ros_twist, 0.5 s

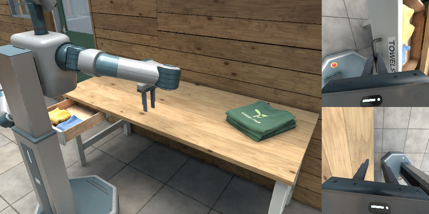R 393 -371 941, -1 0 -100, -99 14 1, 50. L 46 317 690, 67 0 -74, 74 0 67, 14. Base. Camera -614 -1230 1648, 70 54 -47, 60 -80 -3

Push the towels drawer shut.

right_twist: {linear: {x: 0.000, y: 0.000, z: 0.000}, angular: {x: 0.00, y: 0.00, z: 0.00}}
right_gripper: {position: 0.050}
left_twist: {linear: {x: 0.017, y: -0.002, z: 0.002}, angular: {x: -0.01, y: -0.06, z: -0.01}}
left_gripper: {position: 0.000}
cmd_vel: {linear: {x: 0.000, y: 0.000}, angular: {z: 0.002}}
